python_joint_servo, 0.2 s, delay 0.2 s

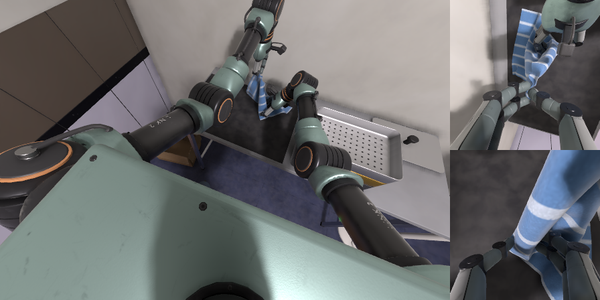R joints 53 -17 38 14 -79 16, 671 37 843, 12 45 -89, 99 -10 8, 34, tips 0 -26 145, 12 26 146, -12 24 147. L joints 64 -13 52 -8 -101 5, 720 113 1008, 25 -1 -97, -97 7 -25, 0, tips 0 13 143, 12 0 145, -12 4 144. Torso joints 685. Base. Camera 114 24 1426, 42 17 -89, 37 -93 0
right.servo_j([0.925, -0.293, 0.655, 0.252, -1.378, 0.280])
right.gripper.move(0.034)
right.move_thumb(0.000, -0.026, 0.145)
right.move_index(0.012, 0.026, 0.146)
right.move_middle(-0.012, 0.024, 0.147)
left.servo_j([1.119, -0.227, 0.899, -0.136, -1.769, 0.080])
left.gripper.move(0.000)
left.move_thumb(0.000, 0.013, 0.143)
left.move_index(0.012, 0.000, 0.145)
left.move_middle(-0.012, 0.004, 0.144)
torso.move(0.685)
base.move(0.000, 0.000, 0.000)

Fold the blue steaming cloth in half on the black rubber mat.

right.gripper.move(0.020)
right.move_thumb(0.000, -0.018, 0.145)
right.move_index(0.012, 0.020, 0.146)
right.move_middle(-0.012, 0.015, 0.147)
left.move_thumb(0.000, -0.009, 0.131)
left.move_index(0.012, 0.019, 0.134)
left.move_middle(-0.012, 0.019, 0.135)
